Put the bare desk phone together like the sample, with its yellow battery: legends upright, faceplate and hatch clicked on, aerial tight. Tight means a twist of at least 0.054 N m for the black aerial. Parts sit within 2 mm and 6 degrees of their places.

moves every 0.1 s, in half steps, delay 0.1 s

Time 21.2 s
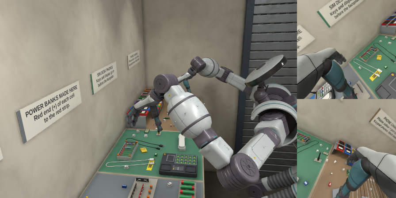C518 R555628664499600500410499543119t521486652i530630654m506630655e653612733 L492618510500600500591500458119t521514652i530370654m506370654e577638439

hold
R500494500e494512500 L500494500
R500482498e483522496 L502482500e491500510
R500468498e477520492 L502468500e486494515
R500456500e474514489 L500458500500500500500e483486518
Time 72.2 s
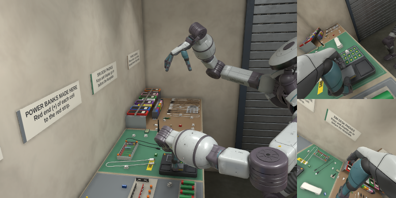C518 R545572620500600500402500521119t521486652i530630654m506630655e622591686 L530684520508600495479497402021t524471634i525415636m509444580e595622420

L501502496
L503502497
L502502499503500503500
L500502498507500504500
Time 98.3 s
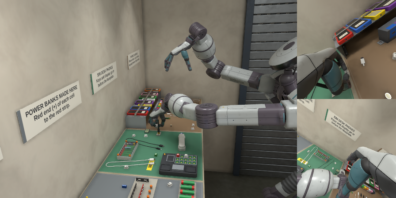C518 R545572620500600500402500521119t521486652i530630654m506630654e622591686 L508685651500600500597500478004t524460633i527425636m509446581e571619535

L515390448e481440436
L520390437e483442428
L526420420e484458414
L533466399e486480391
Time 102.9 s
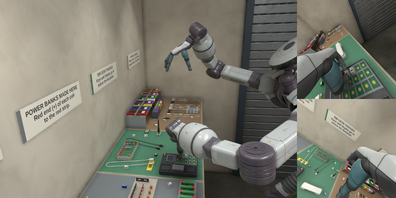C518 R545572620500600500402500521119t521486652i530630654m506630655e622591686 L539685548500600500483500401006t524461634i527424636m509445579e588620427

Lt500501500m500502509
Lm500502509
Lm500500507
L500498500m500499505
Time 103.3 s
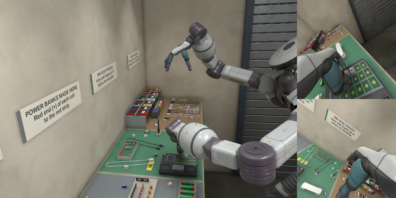C518 R545572620500600500402500521119t521486652i530630654m506630655e622591686 L539685548500600500483500401009t524463634i526421636m509447589e588620427

L500488500
L501476504
L507468520
L514464543500498500500e483478520
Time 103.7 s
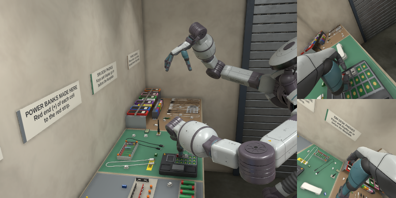C518 R545572620500600500402500521119t521486652i530630654m506630654e622591686 L539681548500600500484500401009t524463634i526421636m509446592e588619427

L524468578500494500500e470478540
L532476611500492500500e458484560
L536486622500492500500e452490577
L537488625500492500500e453486583
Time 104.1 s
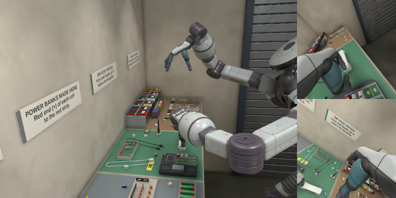C518 R545572620500600500402500521119t521486652i530630654m506630655e622591686 L545675567500600500488500401009t524463634i526421636m509446592e582615436

L538492623500492500500e456490588
L538496623501490502500e461494591
L538498623501490502500e463494598
L537500625502492500500e466494605
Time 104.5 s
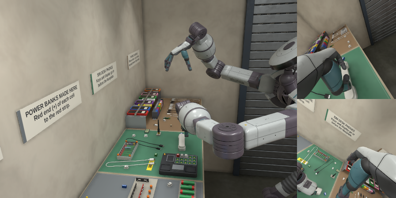C518 R545572620500600500402500521119t521486652i530630654m506630654e622590686 L553674594500600499495499400009t524463634i526421636m509446592e572613456

L537504625502492500500e470492604
L537506625501490502500e476496612
L538512623501490502500e483502611
L537520618502492500500e489506611
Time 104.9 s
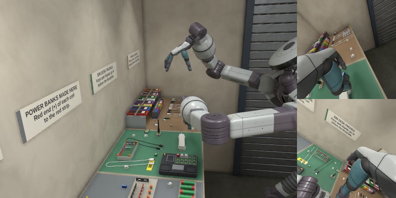C518 R545572620500600500402500521119t521486652i530630654m506630654e622591686 L562675621500600499501499400009t524463634i526421636m509446592e566612480

L532532605502492500500e494512598
L525538589501494502500
L517536564501496502500
L511526540
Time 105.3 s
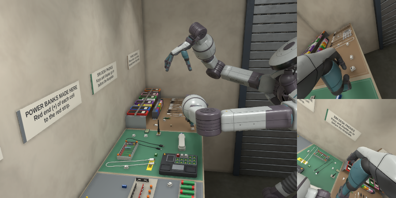C518 R545572620500600500402500521119t521486652i530630654m506630654e622591686 L569681643500600499506499400009t524463634i526421636m509446592e565614502

L506514518502498500500
L501506504
hold
hold
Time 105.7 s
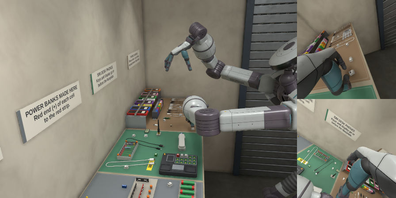C518 R545572620500600500402500520119t521486652i530630654m506630655e622591686 L570684646500600500508500400009t524463634i526421636m509446592e565616508

L508514510
L518530519502498500500
L515534516e502514515
L505528505
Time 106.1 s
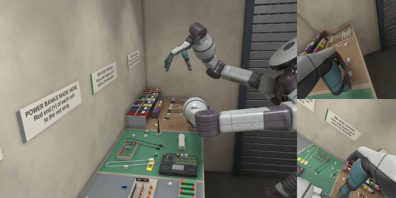C518 R545572620500600500402500521119t521486652i530630654m506630655e622591686 L572688649500600500508500400009t524463634i526421636m509446592e565619509

L500518500
L500514498
L500506500
L500502500
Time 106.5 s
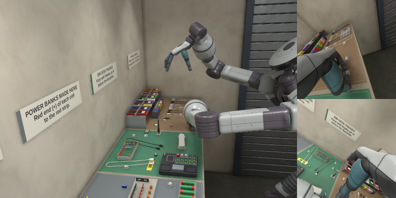C518 R545572620500600500402500521119t521486652i530630654m506630654e622591686 L572692649500600501508501400009t524463634i526421636m509446592e566621510

hold
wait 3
Lt500497500i501504500
Lt500495500i501506500
hold
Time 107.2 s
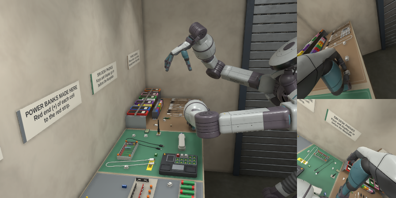C518 R545572620500600500402500521119t521486652i530630654m506630655e622591686 L572692649500600501508501400007t524461634i526422636m509446592e566621510

Lt500497500i500506500
Lt500498500i500506500
Lt500498500i501506500
Lt500501499i500501499
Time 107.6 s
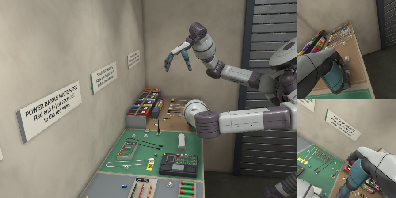C518 R545572620500600500402500521119t521486652i530630654m506630655e622591686 L572692649500600501508501400000t524458634i527429636m509446592e566621510

Lt501498498i501502498m500500498
Lt501496497i501503497m500501496
hold
Lt500495498i500505498m500500496
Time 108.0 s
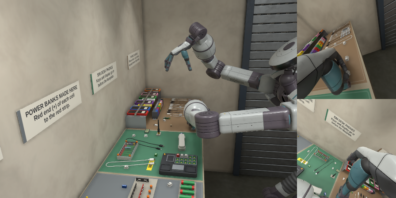C518 R545572620500600500402500521119t521486652i530630654m506630655e622591686 L572692649500600501508501400000t524458633i527429636m509446590e566621510

Lm500500496
Lm500500496
Lm500500496
hold
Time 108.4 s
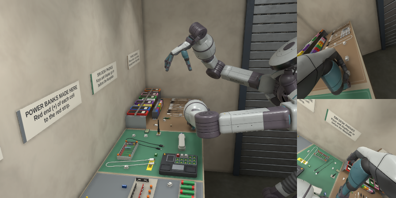C518 R545572620500600500402500521119t521486652i530630654m506630655e622591686 L572692649500600501508501400000t524458633i527429636m509446585e566621510

L500496500m500500496
L500484500
L499468489500496500500
L495454472500490500500m500499498
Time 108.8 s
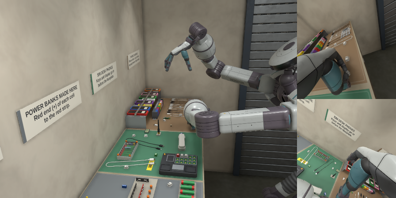C518 R545572620500600500402500521119t521486652i530630654m506630655e622591686 L572690649500600501509501400000t524458633i527429636m509446581e565619509

L490446442500480500500e494460443
L488446406498466500500e495458410
L482456380498456500500e501468389
L483472370500454500500e508482383
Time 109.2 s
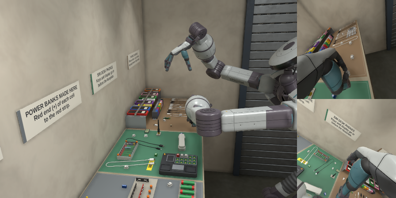C518 R545572620500600500402500520119t521486652i530630654m506630655e622591686 L570679633500600500528501404000t524458633i527429636m509445579e565611491

L481484368500452500500e515492382
L481494368498452500500e521500390
L481500368496452499500e526502395
L479500367498452500500e532498397
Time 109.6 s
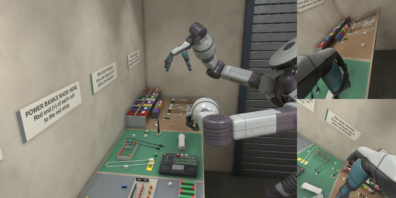C518 R545572620500600500402500520119t521486652i530630654m506630655e622591686 L566675608499600501557501418000t524458633i527429636m509445579e567611471

L482504366498450500500e535498400
L482504366496450499500e539500402
L479506367496452499500e543502408
L479512367498452500500e549504409
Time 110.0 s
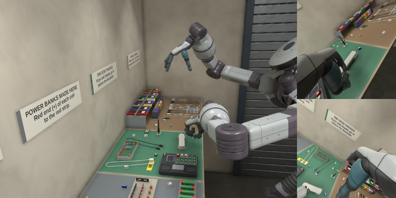C518 R545572620500600500402500520119t521486652i530630654m506630655e622591686 L561675576499600501585501448000t524458633i527429636m509445579e578611443

L482516374496454499500e548506421
L484516389496458499500e544504432
L487514410498466500500e538502448
L492516434498476500500
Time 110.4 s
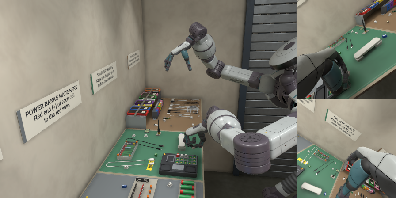C518 R545572620500600500402500520119t521486652i530630654m506630655e622591686 L557678550499600501598501478000t524458633i527429636m509445579e588613426

L493510461496486499500
L498506485t502496498m500499499
L499502498
hold
